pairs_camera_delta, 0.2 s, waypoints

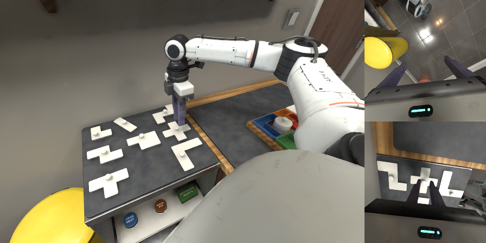R -11 -9 636, 1 77 64, 43 57 -69, 29. L -467 412 54, -1 77 64, 1 64 -77, 128. Base. Head -48 40. Camera 477, 0 -77 -64

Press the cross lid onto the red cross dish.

R: position x=-10 y=+10 z=+7 rotation rx=+0.1 ry=-0.2 rz=+0.3 | L: position x=+0 y=+0 z=+0 | head pan=+0.2 tilt=+0.0
